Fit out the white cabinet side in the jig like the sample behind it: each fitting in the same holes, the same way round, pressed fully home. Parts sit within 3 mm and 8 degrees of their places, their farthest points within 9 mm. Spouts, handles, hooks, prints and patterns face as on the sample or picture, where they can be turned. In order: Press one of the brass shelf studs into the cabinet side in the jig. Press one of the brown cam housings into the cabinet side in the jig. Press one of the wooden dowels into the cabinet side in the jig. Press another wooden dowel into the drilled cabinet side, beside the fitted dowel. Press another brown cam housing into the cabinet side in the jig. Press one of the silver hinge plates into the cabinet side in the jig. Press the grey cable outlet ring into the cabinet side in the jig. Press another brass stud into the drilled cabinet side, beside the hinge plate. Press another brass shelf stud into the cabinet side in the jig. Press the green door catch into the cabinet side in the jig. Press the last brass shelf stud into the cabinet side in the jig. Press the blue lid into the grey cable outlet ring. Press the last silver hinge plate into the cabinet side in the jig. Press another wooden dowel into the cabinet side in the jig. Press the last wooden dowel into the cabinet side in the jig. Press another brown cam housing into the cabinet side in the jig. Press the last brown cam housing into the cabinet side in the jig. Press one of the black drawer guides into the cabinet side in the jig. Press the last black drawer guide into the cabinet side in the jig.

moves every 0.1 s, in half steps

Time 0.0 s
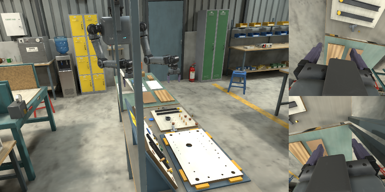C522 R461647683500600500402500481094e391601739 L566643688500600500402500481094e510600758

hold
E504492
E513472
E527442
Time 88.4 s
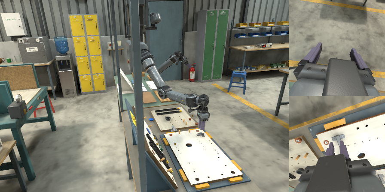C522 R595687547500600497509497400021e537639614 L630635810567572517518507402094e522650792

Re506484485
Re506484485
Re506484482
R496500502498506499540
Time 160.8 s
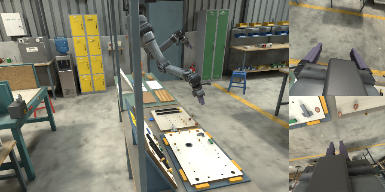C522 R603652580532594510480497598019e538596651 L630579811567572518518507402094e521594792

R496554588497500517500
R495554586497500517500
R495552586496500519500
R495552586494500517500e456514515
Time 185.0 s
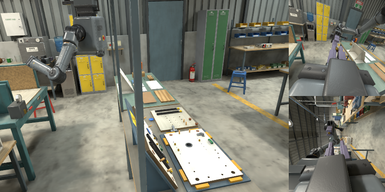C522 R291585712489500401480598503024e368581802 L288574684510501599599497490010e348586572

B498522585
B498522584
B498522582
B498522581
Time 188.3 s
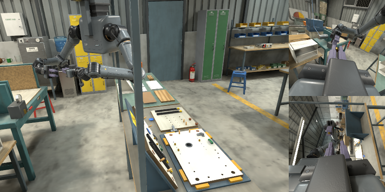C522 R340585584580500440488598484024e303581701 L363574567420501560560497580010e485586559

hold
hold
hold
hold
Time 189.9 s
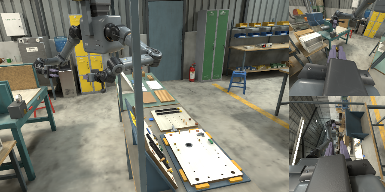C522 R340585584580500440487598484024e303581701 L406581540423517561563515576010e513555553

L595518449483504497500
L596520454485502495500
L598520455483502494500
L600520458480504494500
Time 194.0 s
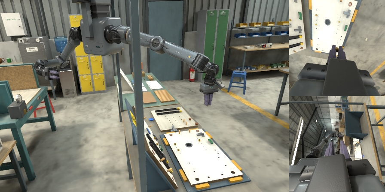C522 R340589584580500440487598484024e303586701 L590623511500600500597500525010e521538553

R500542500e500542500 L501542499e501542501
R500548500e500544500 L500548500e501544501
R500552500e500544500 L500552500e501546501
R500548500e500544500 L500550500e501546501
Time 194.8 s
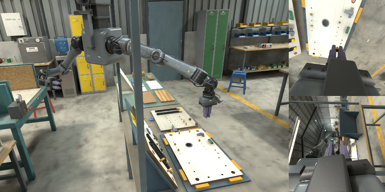C522 R340610584580500440488598484024e303605701 L590644511500600500597500525010e521558553

R500544500e500544500 L500544500e500544500
R500540500e500542500 L500540500e500542500
R500542500e500542500 L500540500e500542500
R500544500e501542499 L500544500e500544500
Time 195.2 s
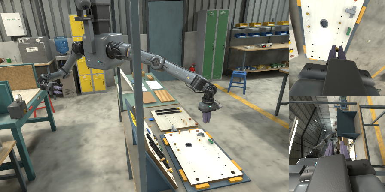C522 R340618584580500440487598484024e303615701 L590652511500600500597500525010e521568553

R500542500e500540500 L500542500e500542500
R499538499e500540500 L500538500e500540500
R500536500e500540500 L501536499e500538500
R500540500e500540500 L501540499e501540501
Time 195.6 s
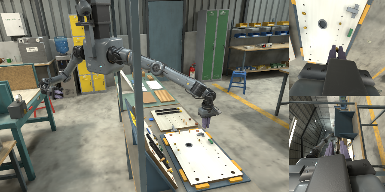C522 R340628584580500440487598484024e303624701 L590663511500600500597500525010e521577553

R500540500e500540500 L500540500e500540500
R500540500e500540500 L499540501e500542500
R500540500e500540500 L500540500e500540500
R500542500e500540500 L500542500e501540501
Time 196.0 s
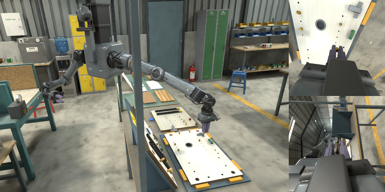C522 R340637584580500440487598484024e303633701 L590672511500600500597500525010e521586553

R500540500e500540500 L500540500e500540500
R500540500e500540500 L500540500e500540500
R500538500e500540500 L500538500e500540500
R500540500e500540500 L501540501e500540500
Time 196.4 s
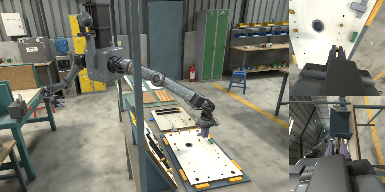C522 R340646584580500440487598484024e303641701 L590681511500600500597500525010e521594553

R500538500e500540500 L500538500e500540500
R500540500e500540500 L500540500e500540500
R500538500e500540500 L501538499e500540500
R500532500e500540500 L500532500e500538500
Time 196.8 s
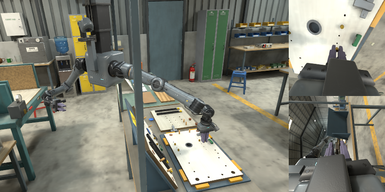C522 R340654584580500440487598484024e303650701 L590688511500600500597500525010e521603553

R500524500e499534501 L500524500e499532499
R500516500e499522501 L500516500e500520500
Le500508500
hold
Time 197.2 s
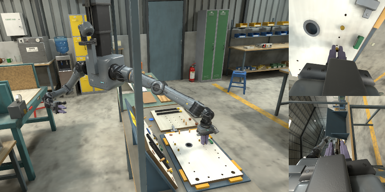C522 R340658584580500440488598484024e303656701 L590693511500600500597500525010e521608553

hold
hold
R500502500
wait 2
L500506500497500500500
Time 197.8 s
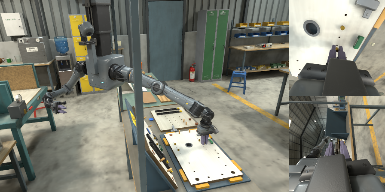C522 R340658584580500440487598484024e303655701 L590693511500600500597500525010e521608553

L500512503
L501512504
L500510500
L500510500
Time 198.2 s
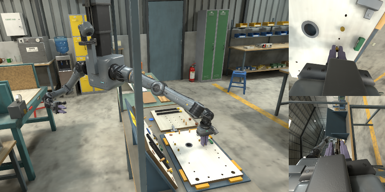C522 R340658584580500440487598484024e303655701 L590695511500600499597500525010e521610553

L500508500
L500508500
L499510501
L497518503
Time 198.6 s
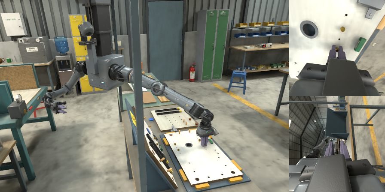C522 R340658584580500440488598484024e303655701 L590697511500600499597500525010e521610554

L496524504
L494526505
L493524507
L493522507501500501500
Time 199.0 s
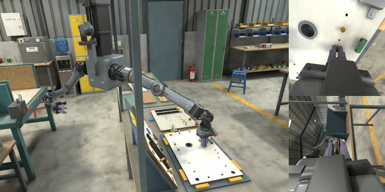C522 R340659584580500440488598484024e303655701 L590698511501600499597500525010e521611554

hold
hold
L496512504
L499506501500500500510
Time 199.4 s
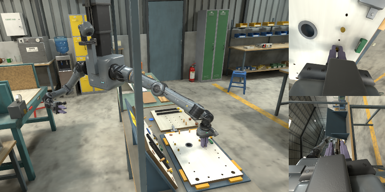C522 R340659584580500440488598484024e303656701 L590698511500600499597500525010e521611554

L500504500500500500509
hold
hold
L500500500
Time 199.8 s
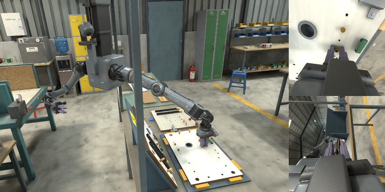C522 R340658584580500440487598484024e303656701 L590699511500600499597500525019e522611554

L500492500
L500486500
L499482499501500501500
L500484497
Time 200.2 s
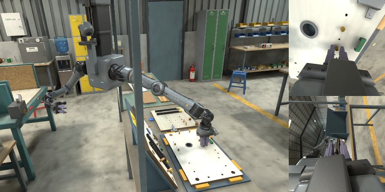C522 R340658584580500440487598484024e303655701 L590696511500600499597500525019e521610554

L500490500
hold
L500500500
L500500500500500500481
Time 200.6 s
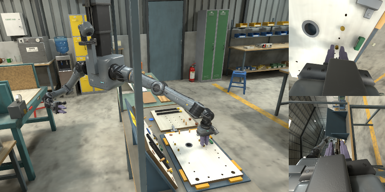C522 R340658584580500440487598484024e303655701 L590695511500600500597500525019e522609553

L500500500
hold
hold
hold
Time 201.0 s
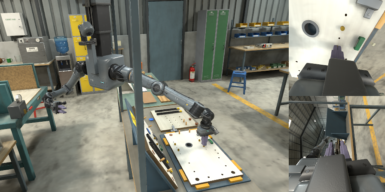C522 R340658584580500440487598484024e303655701 L590695511500600500597500525000e522609553

hold
L500502500
L499510501
L496520504501500501500
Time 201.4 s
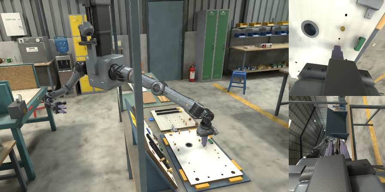C522 R340658584580500440488598484024e303655701 L590696511500600500597500525000e522609554

L493526507
L488536511501500501500
L485546514503498503500
L482556516
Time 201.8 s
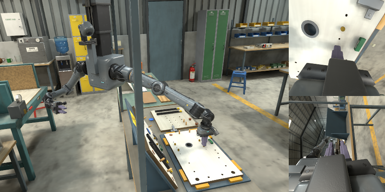C522 R341659584580500440488598484024e303655701 L590696511499600501597501525000e522609554

hold
L481558518
L491506505500500500510
L491506505500500500505
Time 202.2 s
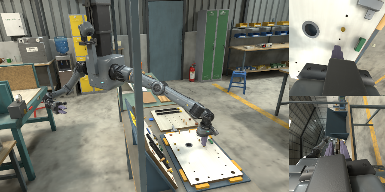C522 R340659584580500440488598484024e303656701 L589696512499600501597501525000e522609553

hold
hold
hold
hold
R499494501e500490500 L499500501e501494501
